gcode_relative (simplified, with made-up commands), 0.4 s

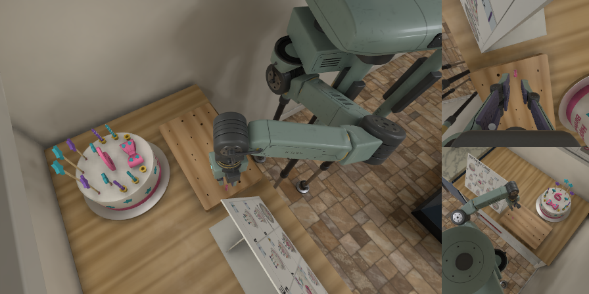R 494 323 975, 0 0 -100, 99 13 0, 22. Base. Camera 553 539 1591, -9 -46 -88, -99 16 1

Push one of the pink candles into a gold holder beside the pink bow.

G91 G1 X-0.5 Y-0.1 Z-8.4
